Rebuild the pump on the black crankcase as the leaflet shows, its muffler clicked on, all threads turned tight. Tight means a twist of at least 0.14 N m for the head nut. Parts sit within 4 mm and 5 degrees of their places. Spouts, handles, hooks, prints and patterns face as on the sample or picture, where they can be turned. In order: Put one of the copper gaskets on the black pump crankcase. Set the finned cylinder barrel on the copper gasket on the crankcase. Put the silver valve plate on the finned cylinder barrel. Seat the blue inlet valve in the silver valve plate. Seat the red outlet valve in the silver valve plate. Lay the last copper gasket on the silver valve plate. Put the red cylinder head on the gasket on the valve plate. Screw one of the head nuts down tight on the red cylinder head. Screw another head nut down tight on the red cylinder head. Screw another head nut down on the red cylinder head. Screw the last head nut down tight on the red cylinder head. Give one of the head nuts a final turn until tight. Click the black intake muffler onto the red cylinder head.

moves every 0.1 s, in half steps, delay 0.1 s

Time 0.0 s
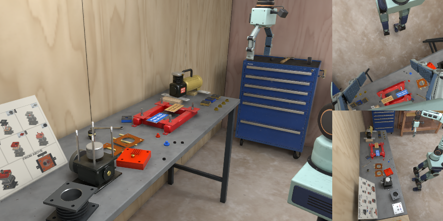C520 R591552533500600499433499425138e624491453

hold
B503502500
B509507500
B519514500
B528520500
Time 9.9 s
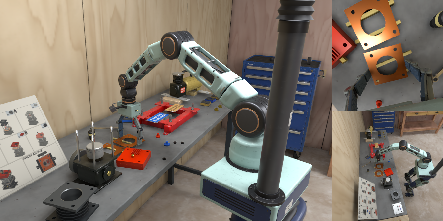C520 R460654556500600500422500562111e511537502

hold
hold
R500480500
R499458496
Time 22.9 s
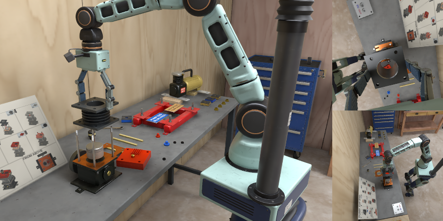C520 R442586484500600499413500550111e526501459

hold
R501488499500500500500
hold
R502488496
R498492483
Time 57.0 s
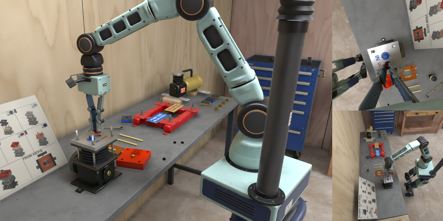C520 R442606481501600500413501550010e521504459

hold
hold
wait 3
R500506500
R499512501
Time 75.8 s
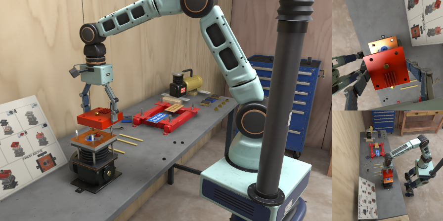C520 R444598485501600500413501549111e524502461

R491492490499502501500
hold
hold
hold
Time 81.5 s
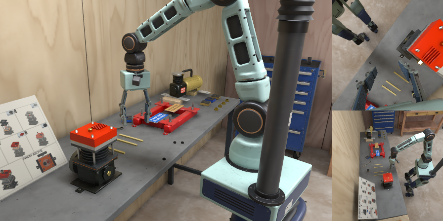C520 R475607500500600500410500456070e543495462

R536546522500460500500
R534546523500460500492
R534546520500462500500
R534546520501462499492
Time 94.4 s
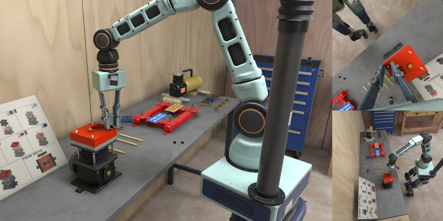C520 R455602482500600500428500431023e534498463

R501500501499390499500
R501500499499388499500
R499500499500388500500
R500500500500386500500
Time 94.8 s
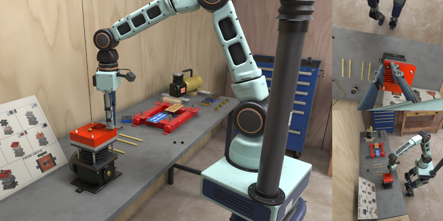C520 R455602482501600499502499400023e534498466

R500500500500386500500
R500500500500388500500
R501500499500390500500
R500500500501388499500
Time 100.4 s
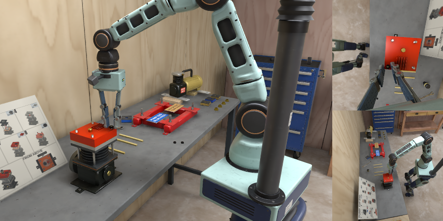C520 R455602481500600500400500508023e533498459

R500500500500388500500
R500500500500386500500e507502520
R500500500500386500500
R500500503500390500500
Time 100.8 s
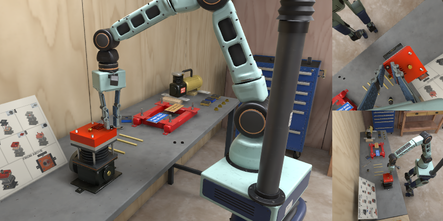C520 R455602481501600500428500431023e534498462

R500500500500390500500
R500500500499386499500
R500502500500386497500
R500500500500388500500
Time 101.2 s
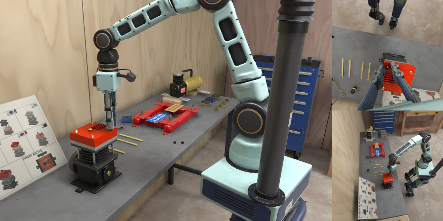C520 R455602482501600500513500401023e535499467

R501500499500388500500
R501500501500386500500
R500502500500388500500
R500500500500390500500
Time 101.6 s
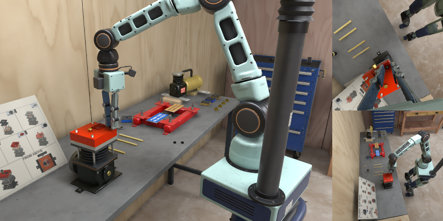C520 R455602482501600500576499435023e535499469

R500500500500388500500
R500500500500386500500
R500500500500390497500e504508531
R500500500501392499500
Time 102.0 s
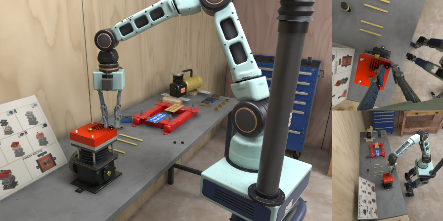C520 R455602481501600500597499522023e537500475

R499500501500398500500
R500502500499414499500
R500500500500450500500
R500500500500484500477
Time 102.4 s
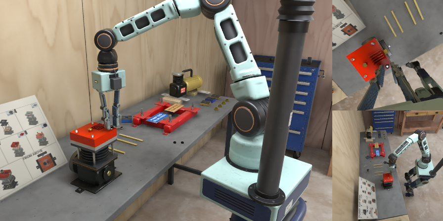C520 R455602482501600500569499573023e537502479

R500500500500500500500
R499500499500504500500
R500500500500504500500
hold
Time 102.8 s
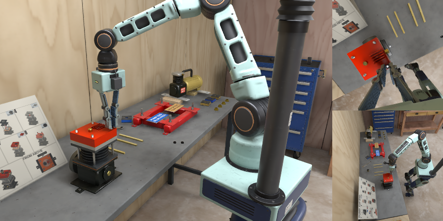C520 R455602481501600500568499574012e537502480

hold
R500500500500536500500
R500500500500572500500
R501500501500594500500
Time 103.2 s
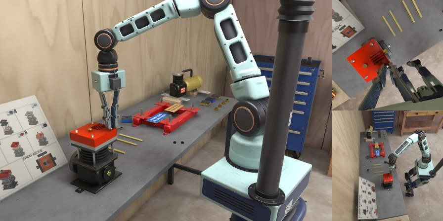C520 R455602481501600499584500554012e537501478

R501500501501608501500
R501500501501612501500
R501500501500612500500
R501500501500614500500
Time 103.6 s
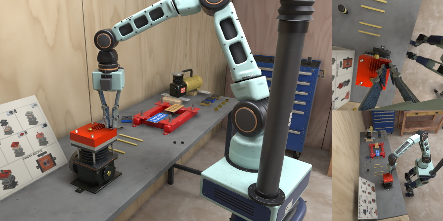C520 R455602481500600499599500486012e536500474

R501500501501614499500
R504500502501614499500
R504500502500610500500
R504500502500610500500
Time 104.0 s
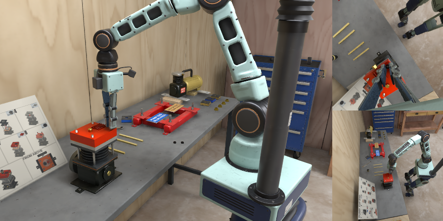C520 R454602481500600499555499416012e535499469

R506500500500610500500
R504500499500612500500
R504500499500612500500
R504500499499612499500
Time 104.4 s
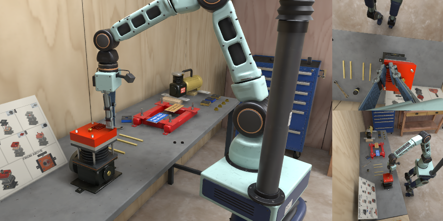C520 R454602482500600500475500403012e534498465

R504500499499610499500
R504500499499612499500
R503500497500612500500
R503500497500614500500
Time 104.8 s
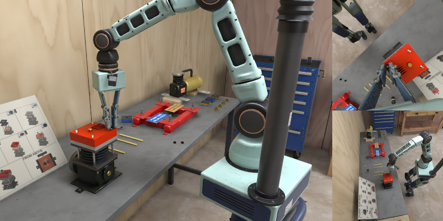C520 R455602482500600500407500462012e533498461

R503500497500612500500
R503500497500610500500
R502500496500610500500
R502500496500612500500
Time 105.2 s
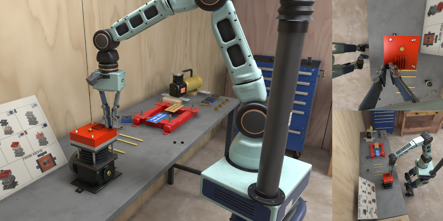C520 R455602482501600500410501543012e532498458

R502500496500612500500
R500500497500600500500
R500500497499586501500
R500500497499550501500
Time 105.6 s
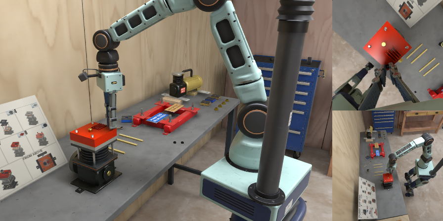C520 R455602482501600500457500590012e531498456

R500500497500518500511
R500500497500500500500
R500500500500490500500
R500500503500462500500
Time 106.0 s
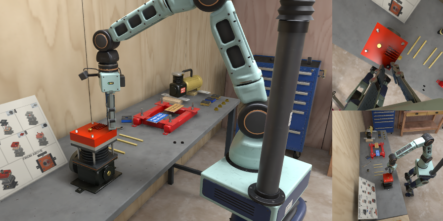C520 R455602481501600500468500595023e531498455

R500500500500430500500
R500500500500406500500
R501500501500394500500
R500500500499390499500
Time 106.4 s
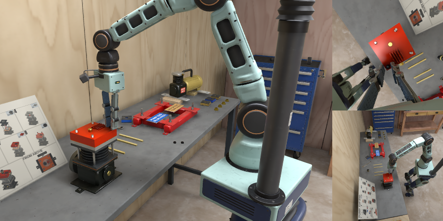C520 R455602481500600500424500565023e532498457

R500500500499388499500
R500500500500388500500
R500500500500388500500
R500500500500388500500
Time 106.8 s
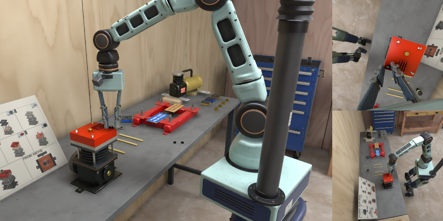C520 R455602481501600500401501487023e533498459

R499500501500388500500
R500500500500388500500e506502522
R500500500500386500500
R501500501499386499500
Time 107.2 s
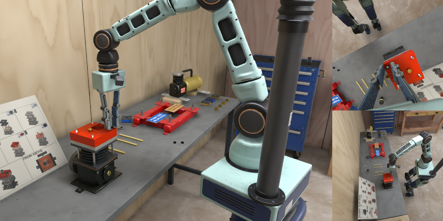C520 R455602481500600500443500418023e534498463

R500500500499388499500
R500500500500388500500
R500500500500388500500
R500500500500388500500
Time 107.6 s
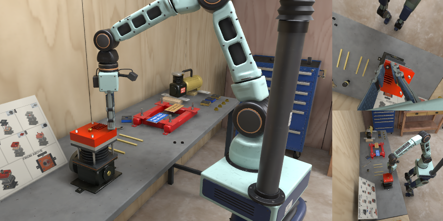C520 R455602481501600499523499403023e535498467

R500502500500388500500
R500502500500388500500
R500500500500388500500
R500498500500388500500
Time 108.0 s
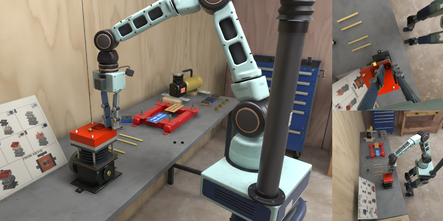C520 R455603482500600499587499451023e535499470

R500500500501386499500
R500502500501388499500
R500500500500392500500
R500500500499400499500e507510532
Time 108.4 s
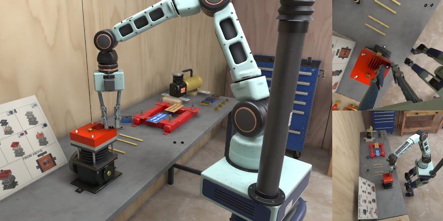C520 R455603481501600500594499533023e536500475

R500500500499416499500
R499500501500450500500
R500500500500482500477
R501500499500500500500
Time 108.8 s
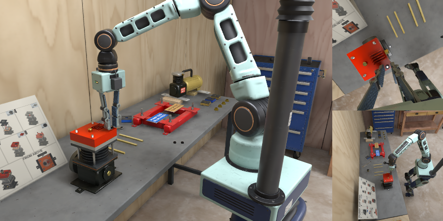C520 R455602482501600500567500574023e537502480

R500500500500504500500
R500500500500504500500
hold
hold
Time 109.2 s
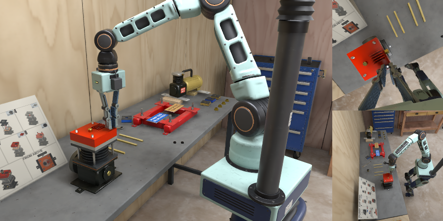C520 R455602481501600500568500573012e537502480

R500500500500536500500
R500500500500572500500
R501500501500596500500
R501500501500606500500
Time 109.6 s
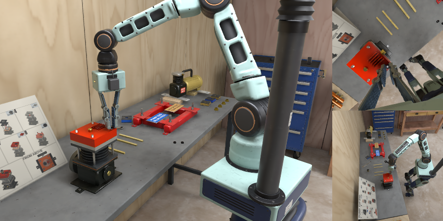C520 R455602481501600499589499546012e537501478

R501500501501612501500
R501500501501612501500
R501500501500612500500
R503500500500614500500
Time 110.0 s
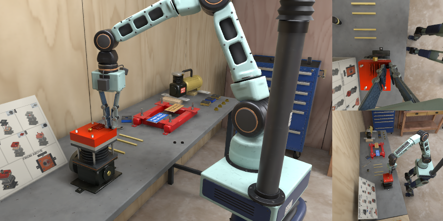C520 R455603481500600500594500466012e536500472

R503500500500612500500
R504500502500612500500
R504500502500614500500
R503500500500612500500
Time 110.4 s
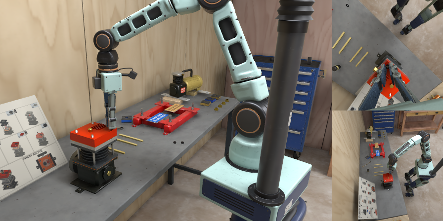C520 R454603481500600500537500407012e535499468

R504500499500612500500
R504500499499612499500
R504500499499612499500
R504500499500612500500
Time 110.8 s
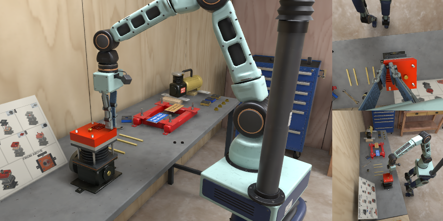C520 R454603482500600500456500410012e534498464

R504500499500610500500
R503500497499614499500
R503500497499614499500
R503500497500612500500
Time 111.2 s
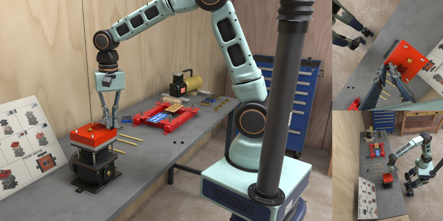C520 R455603482501600500401500483012e533498460

R503500497500610500500
R503500497500612500500
R502500496500614500500
R502500496500610500500
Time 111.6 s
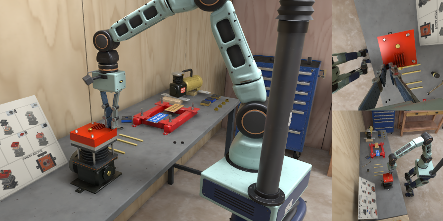C520 R455603482501600500415501553012e532498458

R500500497500602500500
R500500497500584500500
R500500497500550500500
R500500497500516500511
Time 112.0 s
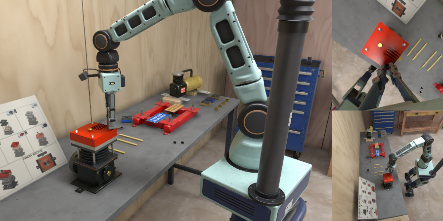C520 R455603482501600500468501595012e531498455

hold
R501500499500490500500
R500500500500460500500
R499500501500430500500
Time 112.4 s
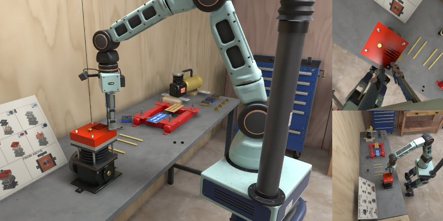C520 R455603481501600500464501593023e531498455

R499500501500408500500
R501500501500394500500
R501500501500386500500
R500500500499386499500
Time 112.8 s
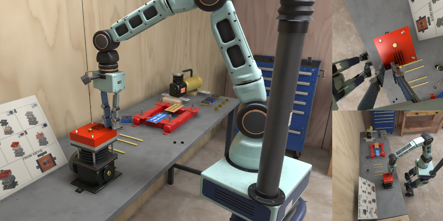C520 R455603482500600500408500539023e532498458

R500500500499388499500
R500500500500388500500
R500500500500388500500
R500500500500386500500
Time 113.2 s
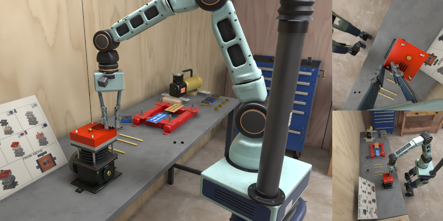C520 R455603482501600500406501467023e533498460

R500500500499390499500
R500500500500388500500e506502522
R500500500500388500500
R501500501500388500500
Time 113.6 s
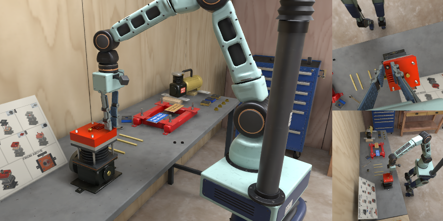C520 R455603481500600500461500408023e534498464

R500500500499388499500
R500500500500390500500
R499500499500388500500
R500500500500388500500
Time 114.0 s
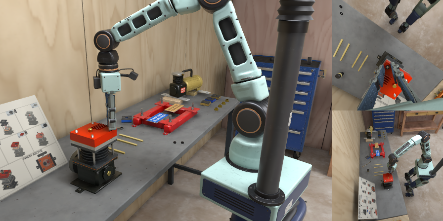C520 R455603482500600500542499409023e535499467

R500502500500388500500
R500500500501386499500
R500500500501388499500
R499500501499386499500
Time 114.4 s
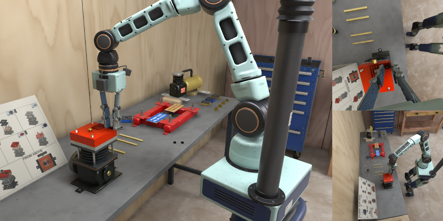C520 R455603481501600500596499471023e536499471

R501502501499388499500
R500500500500390500500
R500500497500398500500e507508529
R500500500500414500500
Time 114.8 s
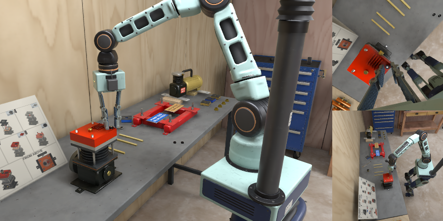C520 R455603481501600500586499551023e537501476

R500500503500450500500
R500500500500484500477
R499500499500500500500
R500500500500504500500
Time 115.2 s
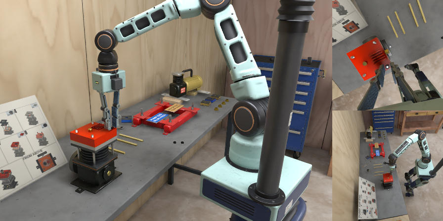C520 R455603481501600500567500575017e537502480

R500500500500504500500
hold
hold
R500500500500534500500
